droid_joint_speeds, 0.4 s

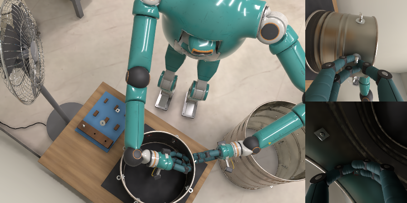R joints 86 8 -4 31 81 -88 129, 603 100 130, -22 89 -41, -50 -46 -74, 4, tips 0 -13 131, 12 -1 127, -12 17 132. L joints 56 66 -57 96 24 25 -136, 573 117 136, 50 -87 -1, 6 2 100, 0, tips 0 11 145, 12 -12 147, -12 4 141. Torso joints 420. Base. Camera 821 -29 1253, -35 -7 -93, -30 95 4

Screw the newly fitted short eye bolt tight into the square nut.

[-0.16, 0.12, -0.12, 0.70, -0.22, 0.04, 0.47, 0.80, 0.000, -0.017, -0.002, 0.000, 0.046, 0.008, 0.000, 0.006, -0.003, -0.08, 0.09, 0.04, 0.05, 0.01, 0.04, 0.00, 0.81, 0.000, 0.025, 0.001, 0.000, -0.015, -0.003, 0.000, -0.049, 0.010, 0.000, 0.000, 0.000, 0.000]
